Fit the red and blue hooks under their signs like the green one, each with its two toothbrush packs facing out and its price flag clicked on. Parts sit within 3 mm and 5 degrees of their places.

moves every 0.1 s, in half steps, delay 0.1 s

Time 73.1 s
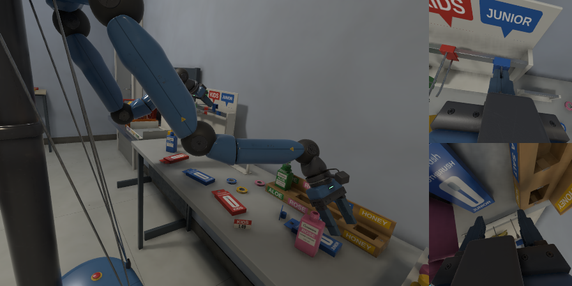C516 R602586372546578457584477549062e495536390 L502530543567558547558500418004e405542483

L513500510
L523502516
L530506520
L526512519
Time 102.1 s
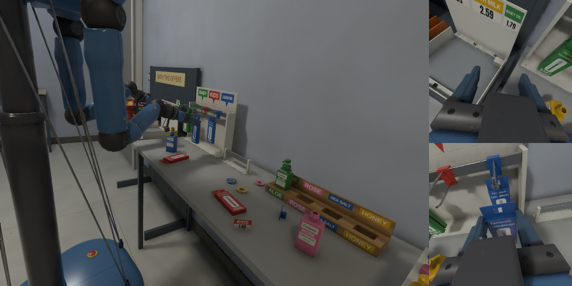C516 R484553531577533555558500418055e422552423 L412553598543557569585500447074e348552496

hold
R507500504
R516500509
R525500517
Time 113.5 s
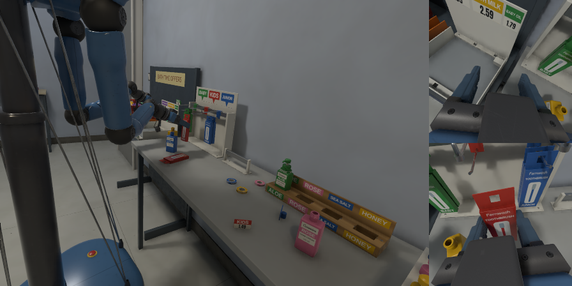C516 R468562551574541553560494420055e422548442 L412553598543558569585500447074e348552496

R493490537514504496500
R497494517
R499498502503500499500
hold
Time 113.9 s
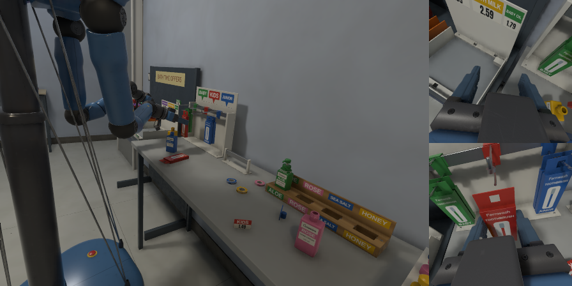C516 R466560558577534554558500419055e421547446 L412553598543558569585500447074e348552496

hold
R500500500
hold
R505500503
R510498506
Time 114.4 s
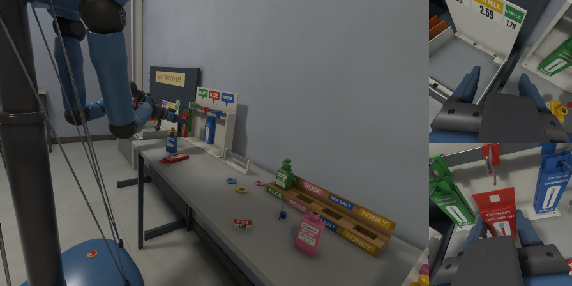C516 R466560558577533555558500419055e421547446 L412553598543558569585500447074e348552496

R520500514
R529500521
R534502524
R533504523
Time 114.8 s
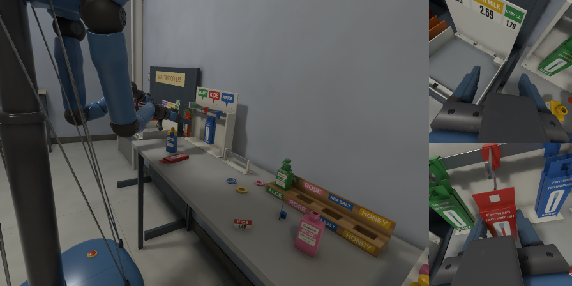C516 R471560562577533555558500419055e423545451 L412553598543557569585500447074e348552496

R530502520
R529502521
R531502522
R533502523
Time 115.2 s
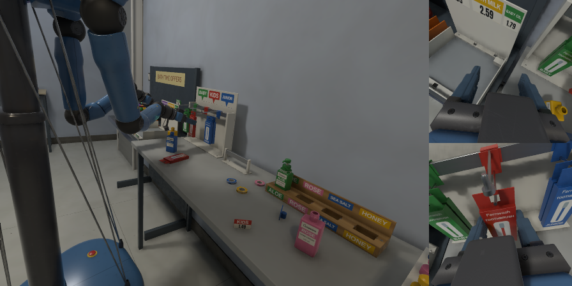C516 R478561567577533555558500419055e425543456 L412553598543557569585500447074e348552496

R533502523
R531502522
R523502516
R514500508
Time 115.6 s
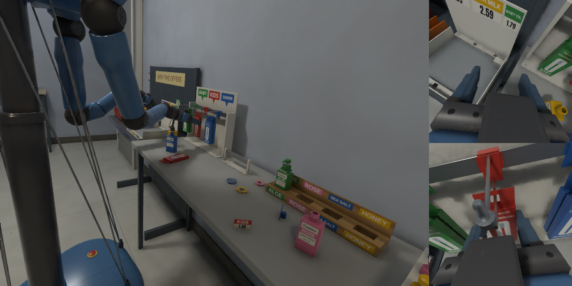C516 R485562572577533555558500419055e428540461 L412553598543558569585500447074e348552496

R505500503
hold
R500500500
hold
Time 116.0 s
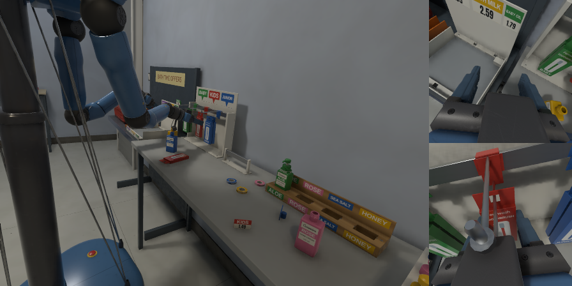C516 R487562573577533555558500419055e429540462 L412553598543558569585500447074e348552496

hold
R500500500500500500519
hold
hold
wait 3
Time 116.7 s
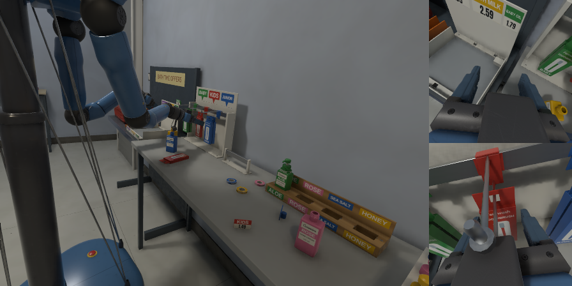C516 R487562573577533555558500419074e429540462 L412553598543558569585500447074e348552496

R495500497
R485500489
R471498479498500499500
R457498466497498501500
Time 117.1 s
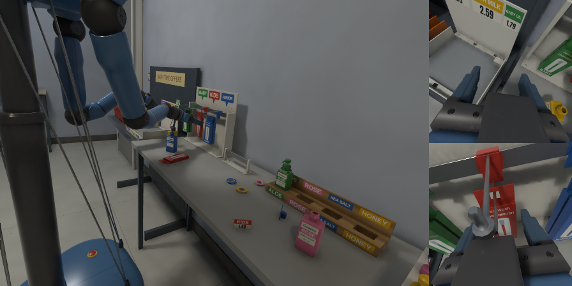C516 R485562571577533555558500419074e428540461 L412553598543558569585500447074e348552496

R451494453494494499503
R451488440488486498500
R458484437483480497500
R463484435480476495500
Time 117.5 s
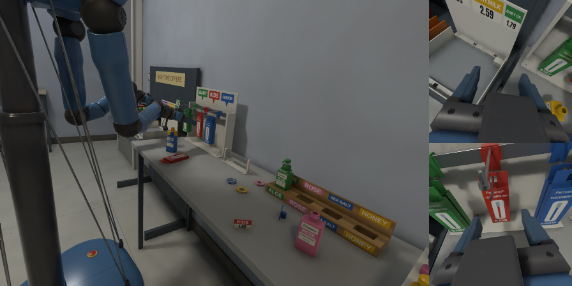C516 R473560558571538559566492425077e424547445 L412553598543557569585500447074e348552496

R469488438477474492500
R474492444477472487500
R478496450478472485500
R480500454480472486500
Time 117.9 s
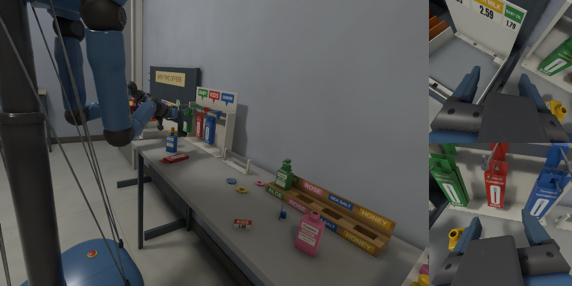C516 R466558545562543566578475443077e422551429 L412553598543557569585500447074e348552496

R481502457481472485500
R483504461479474484500
R487506463480474482500
R489508466481474480500
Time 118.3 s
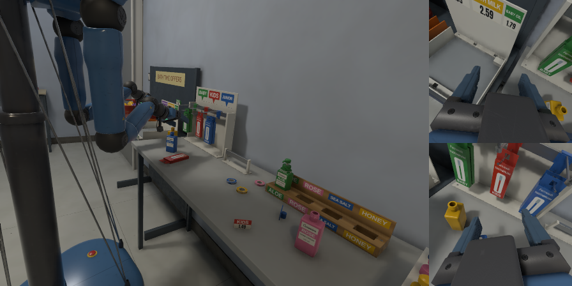C516 R463559536553546571584457466077e421552418 L412553598543557569585500447074e348552496

R490508469481474480500
R490508469483476481500
R491512472481476480500
R492514474482474478500
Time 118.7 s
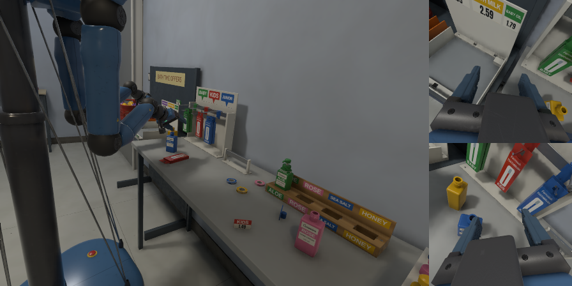C516 R460561529546549574580441489077e420552410 L412553598543557569585500447074e348552496

R493512475482474478500
R495514476482476478500
R497514477482476478500
R497516477482476478500
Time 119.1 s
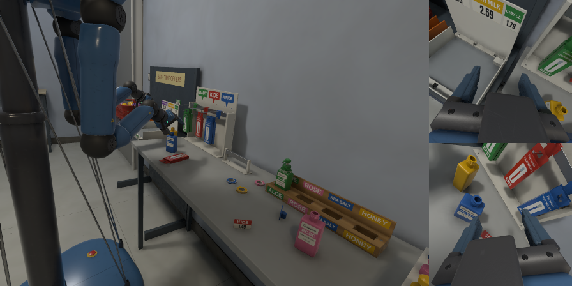C516 R459564524540552575569429513077e418551404 L412553598543557569585500447074e348552496

R496516479483476477500
R497516482483476477500
R498516483482476478500
R498516483482478478500
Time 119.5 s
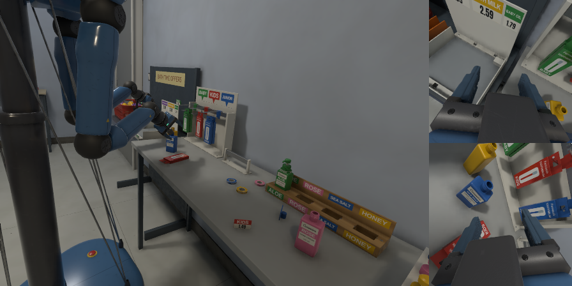C516 R458568520535556575552422535077e416550400 L412553598543557569585500447074e348552496

R498516483482478476500
R497516485482476476500
R499516486482476478500
R501518487482476478500
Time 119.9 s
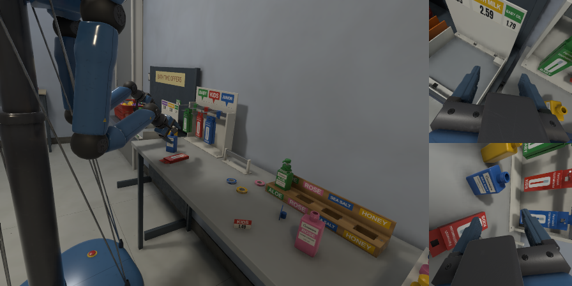C516 R458571516532560573529420553077e415550399 L412553598543557569585500447074e348552496

R501518487481476477500
R499518486481478477500
R501518487481478480500
R500516488481476480500
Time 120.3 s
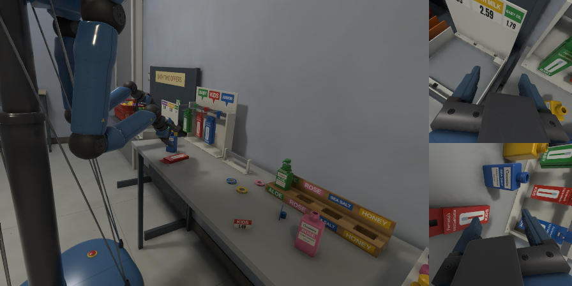C516 R458576513529566569505426567077e415550398 L412553598543558569585500447074e348552496

R500516488480476479500
R501518489480476479500
R501518489480476479500
R501516489480478479500
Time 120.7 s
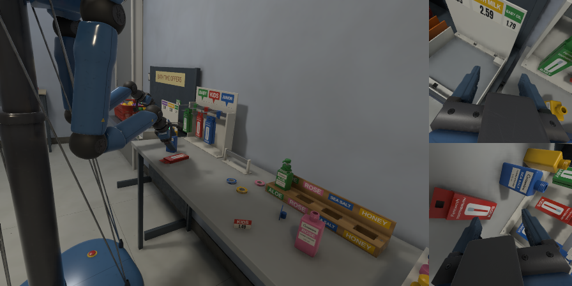C516 R458579511528571564481439577077e415550399 L412553598543558569585500447074e348552496

R501516491480478479500
R501516491479476481500
R502514492479476481500
R502514492479476481500
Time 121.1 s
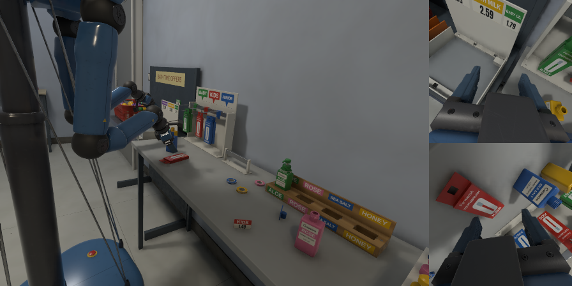C516 R459583509529577557458456580077e415550401 L412553598543557569585500447074e348552496

R502516492478476483500
R502516492478476483500
R502514492478476483500
R502514492478478483500
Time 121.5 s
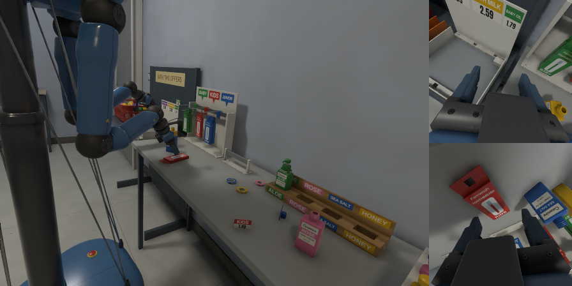C516 R459587507530582549439477575077e417551404 L412553598543558569585500447074e348552496

R501514494478478485500
R501512494478478485500
R501510494482482487500
R500508496486488492500
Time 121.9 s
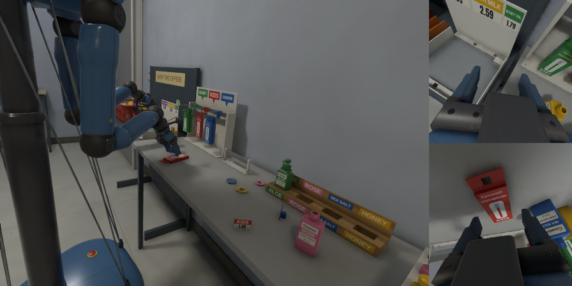C516 R460589506532586540426496567077e418551406 L412553598543558569585500447074e348552496

R499504497491492495500
hold
hold
R503508502
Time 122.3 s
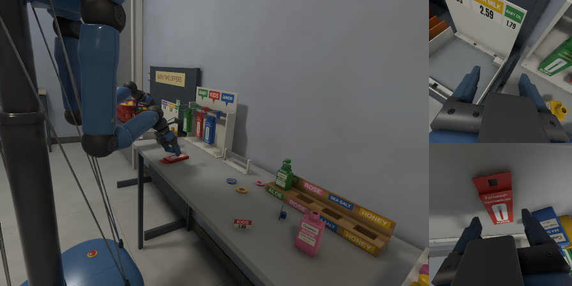C516 R459590505532587538423501564077e418551407 L412553598543558569585500447074e348552496

R504518505
R507530508
R508538509
R506530506
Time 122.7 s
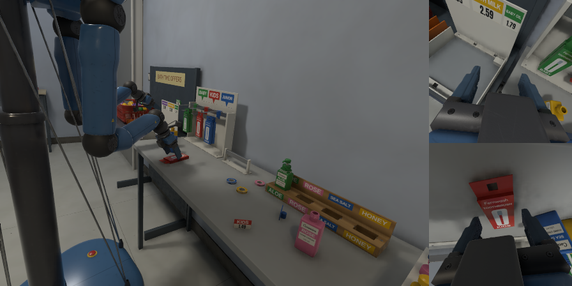C516 R461596507532587538423500564077e419551408 L412553598543558569585500447074e348552496

R503518502
R502508501
hold
hold
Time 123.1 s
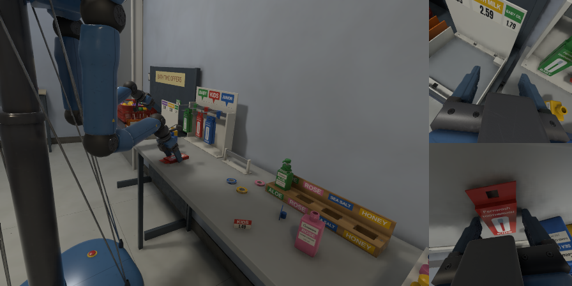C516 R461599507532587538423500564077e419552409 L412553598543557569585500447074e348552496

R500500500500502500475
hold
hold
hold
hold
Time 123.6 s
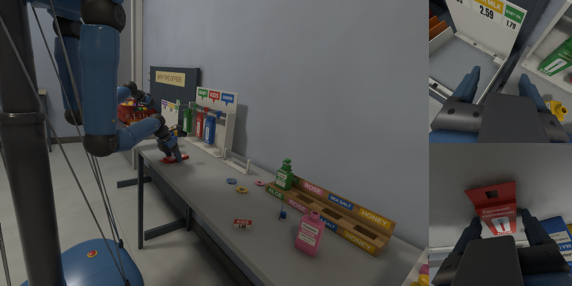C516 R461599508533587538424500565073e419552409 L412553598543558569585500447074e348552496

hold
hold
hold
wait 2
R500490500
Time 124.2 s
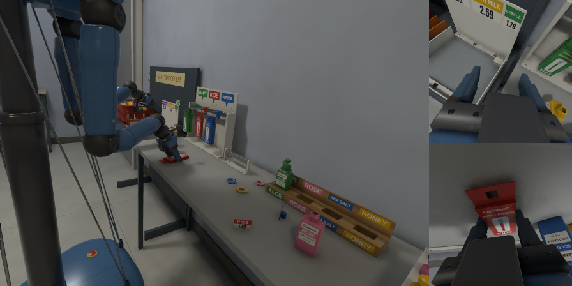C516 R461599508533587538424500565055e419552409 L412553598543558569585500447074e348552496

R500480500502500501500
R502472501507504504500
R503468502510510506500
R504470505516518509500
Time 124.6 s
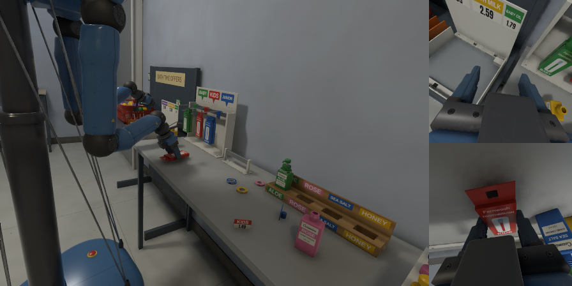C516 R462593508532586541426495567055e418551408 L412553598543557569585500447074e348552496

R506478506521522512500
R508482507523522516500
R507482508523524516500
R507482508523524516500
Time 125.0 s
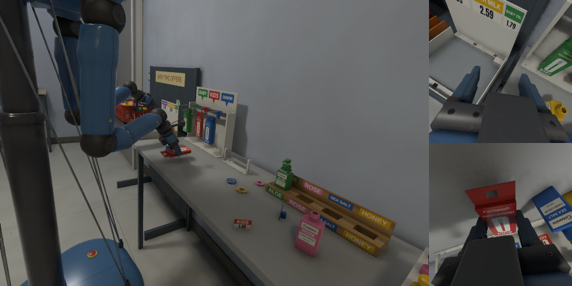C516 R463589509531581549441476577055e417551406 L412553598543557569585500447074e348552496

R508484507523522516500
R508484507521522516500
R505482507521524516500
R507482508522524517500
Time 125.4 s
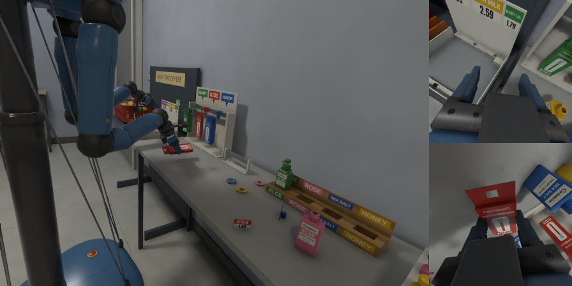C516 R465585511530576557459456580055e416551405 L412553598543557569585500447074e348552496

R507484508522524517500
R505486507520522518500
R504486509520522518500
R506484510521524519500
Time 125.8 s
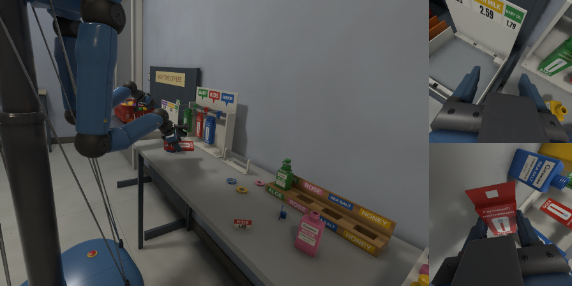C516 R466582513531571564481439577055e415551404 L412553598543557569585500447074e348552496

R507484508520524521500
R507484508519522520500
R504484509519522520500
R503484511519522520500
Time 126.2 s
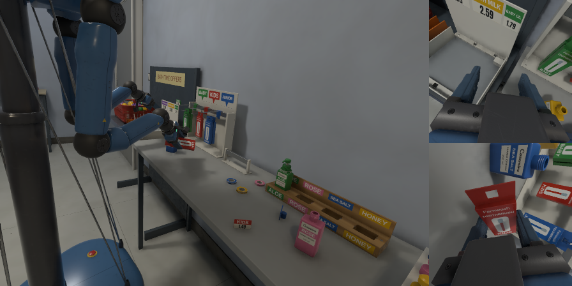C516 R467578515532566568505427568055e415551403 L412553598543558569585500447074e348552496

R505486512519522520500
R505486512519522520500
R505488512518522522500
R505486512518522522500
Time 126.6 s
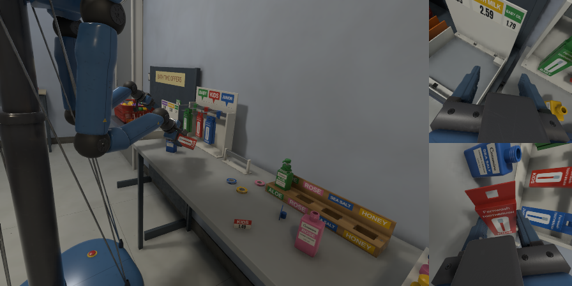C516 R468576518534561572528421554055e415551404 L412553598543557569585500447074e348552496

R505486512518522522500
R502488513518524522500
R502488513518524522500
R503488515518522522500
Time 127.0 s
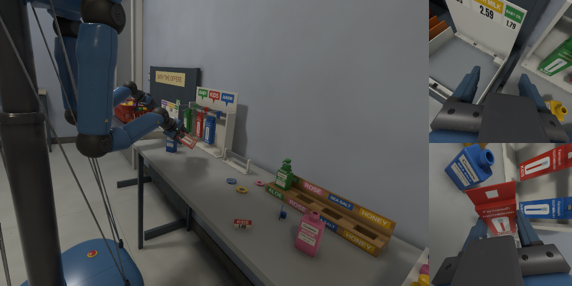C516 R469573521537557574550421536055e416551405 L412553598543558569585500447074e348552496

R503488515517522523500
R503488515517522523500
R502490517518524522500
R502490517518524522500
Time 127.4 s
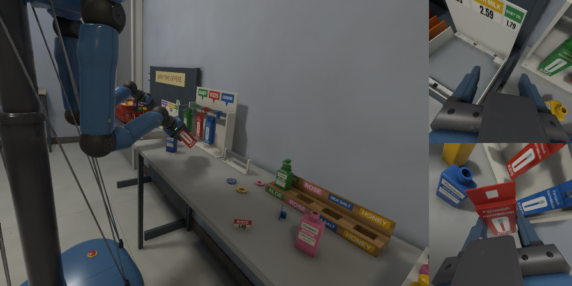C516 R470570524540554574568428515055e417551407 L412553598543558569585500447074e348552496

R501488519517522523500
R501488519515522522500
R500490521515524522500
R500492521515524522500
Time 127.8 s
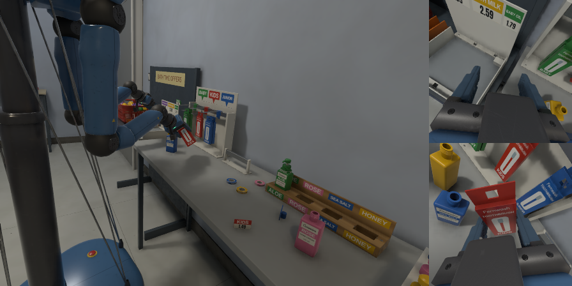C516 R470568529544552573580441493055e419552411 L412553598543557569585500447074e348552496

R499492522516524521500
R499492525516526521500
R498492527516526521500
R497494526516526521500
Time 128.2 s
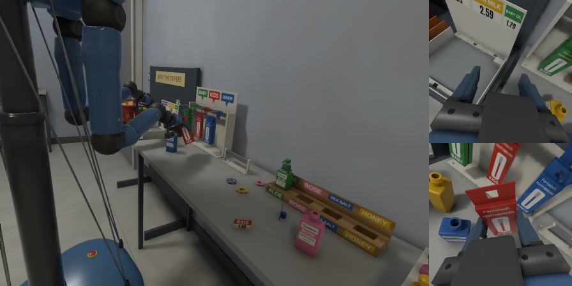C516 R470567534550551570585456471055e421552417 L412553598543557569585500447074e348552496

R496492528516526521500
R497494530514526520500
R496494532515526518500
R495494534516528516500
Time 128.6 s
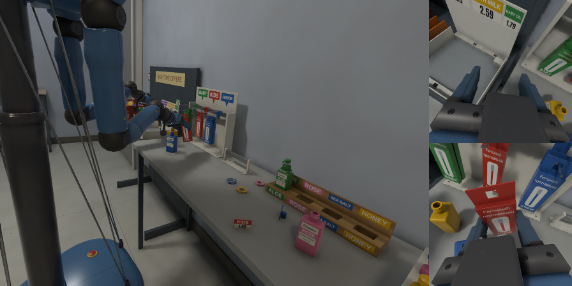C516 R469565541556551565582474450055e423551425 L412553598543558569585500447074e348552496

R494494535516528516500
R492494539516528516500
R491496543514530515500
R490498545514530512500
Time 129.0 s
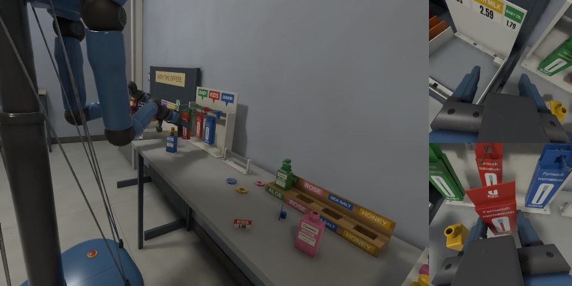C516 R468564550564551557570490430055e423549438 L412553598543557569585500447074e348552496

R490498542513526510500
R491496532510520506500
R494496522508514502500
hold
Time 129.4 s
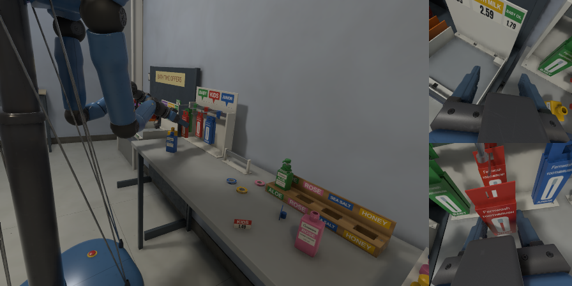C516 R466564557571549551558499419055e422546448 L412553598543558569585500447074e348552496

hold
hold
hold
R506500506
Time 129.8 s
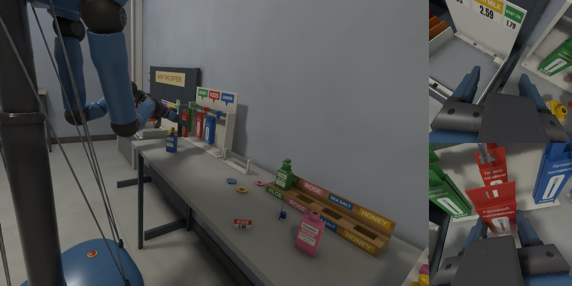C516 R466564557571549550558500419055e422546449 L412553598543557569585500447074e348552496

R515500511
R524500518501500503500
R533502523
R535502523500500500500
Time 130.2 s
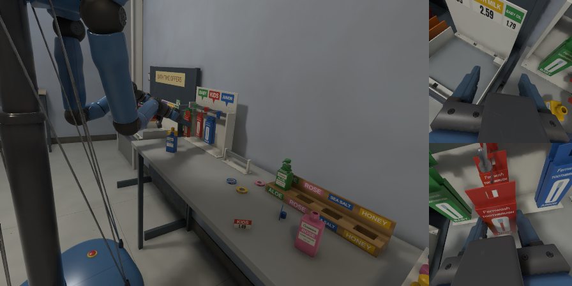C516 R471564561571550550558501418055e424544452 L412553598543557569585500447074e348552496

R531502522
R529504521
R529502521
R529504519
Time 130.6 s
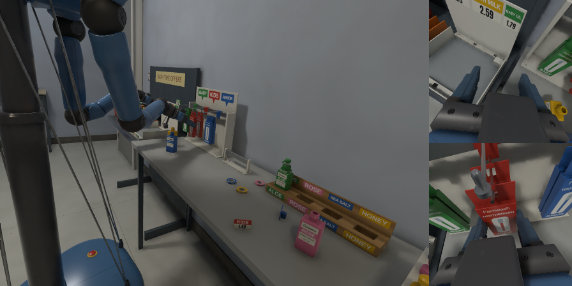C516 R478565566571550550558500419055e426542458 L412553598543558569585500447074e348552496

R524504518
R515504511
R509502505
hold
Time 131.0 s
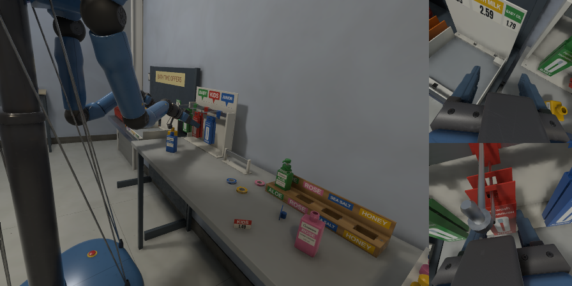C516 R482566569571549551558500419055e428540460 L412553598543558569585500447074e348552496

hold
hold
R500500500500500500519
hold
hold
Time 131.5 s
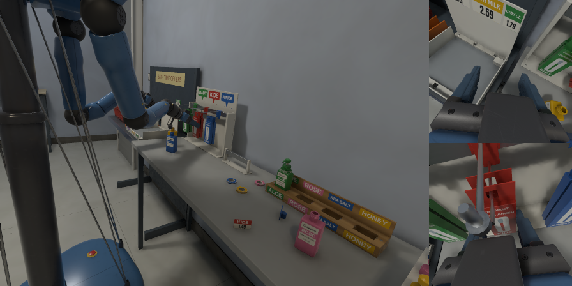C516 R482566569571549551558500419056e428540460 L412553598543558569585500447074e348552496

hold
R498500499
R491500492
R481498485
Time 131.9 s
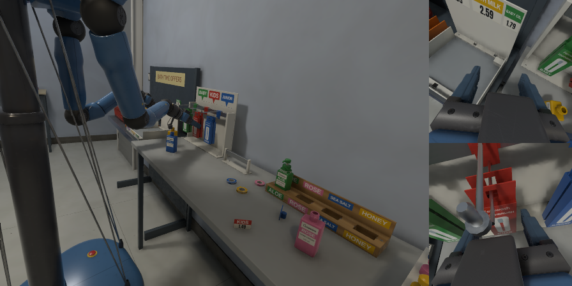C516 R482566569571549551558500419074e428541460 L412553598543558569585500447074e348552496

R470498471
R465500457498500499497
R478504437494496499500
R499504421491494499500
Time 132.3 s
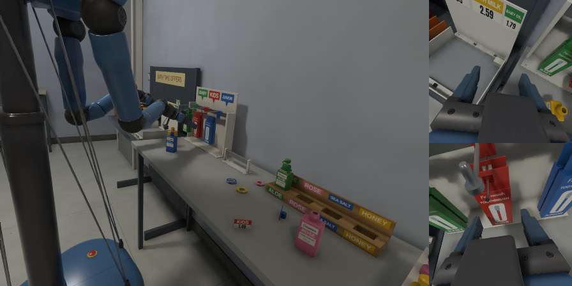C516 R475566561570550551559499419074e425545450 L412553598543558569585500447074e348552496

R519506410489494499500
R535508403488492498500
R541508401487492499500
R539508400487492499500
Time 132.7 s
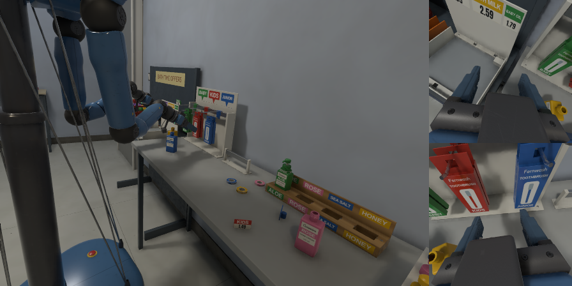C516 R480568540568554550564492423071e424551432 L412553598543557569585500447074e348552496

R538510402487490499500
R541510401487490499500
R541510401486490501500
R542510402487490502500
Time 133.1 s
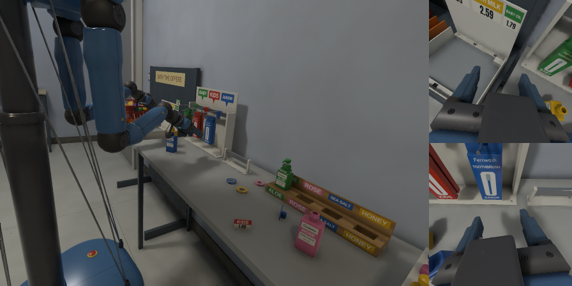C516 R489570518564559549569484430071e421552415 L412553598543557569585500447074e348552496

R541512404487490502500
R541512404486490501500
R542512402487488502500
R542512402487488502500
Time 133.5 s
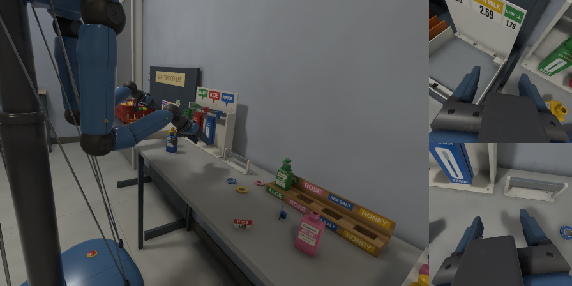C516 R498573496558565549576479438071e413551408 L412553598543557569585500447074e348552496

R543514405487488502500
R543514405489486503500
R543514405488486505500
R543514405488486505500
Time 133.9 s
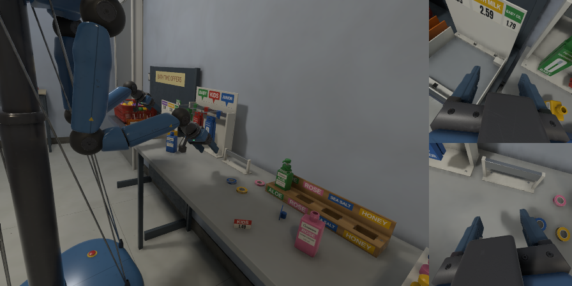C516 R507576475551571549582477448071e408551411 L412553598543557569585500447074e348552496

R541516404490484506500
R541516401492484507500
R540516403493484508500
R540516403495484509500
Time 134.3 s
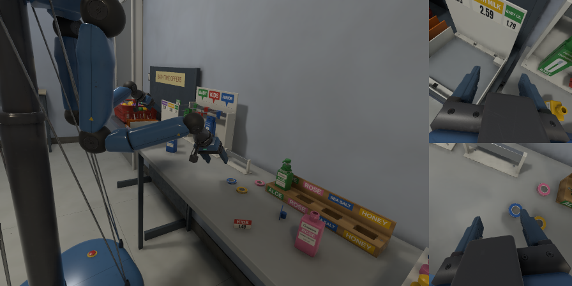C516 R516579453542576550589478460071e416552416 L412553598543558569585500447074e348552496

R538516402495484509500
R534516400497482510500
R532514401499482511500
R529514401499484511500
